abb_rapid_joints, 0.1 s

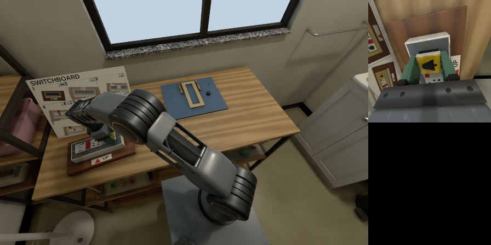R joints -48 49 74 -7 63 134, 438 387 94, 1 -16 -99, -99 -12 1, 44. Torso joints 496. Base. Camera 9 148 713, 55 -15 -82, -26 -97 0
MoveAbsJ [-47.8,49.4,74.2,-7.2,63.0,134.4], vmax, fine, tool0;
g_MoveTo 43.7;
Set_torso [496.0];
Set_base [0.0,0.0,0.0];

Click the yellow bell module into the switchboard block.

MoveAbsJ [-47.8,50.1,74.2,-7.2,62.4,134.5], vmax, fine, tool0;
g_MoveTo 35.7;
